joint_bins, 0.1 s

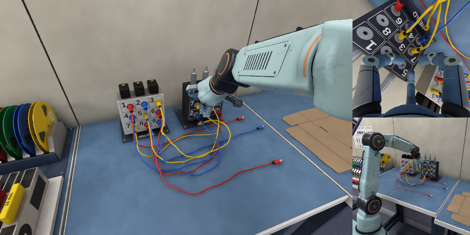R joints 11 -2 104 21 27 -136, 562 -67 143, 66 1 -75, -27 94 -23, 30, tips 0 -23 133, 20 12 133, -20 11 133. Torso joints 107. Base. Head -18 38. Camera 76 183 488, 75 -24 -62, -31 -95 0

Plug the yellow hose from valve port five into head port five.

128 127 129 129 128 127 51 128 128 128 128 128 128 129 128 128 128 128 128 128 128 128
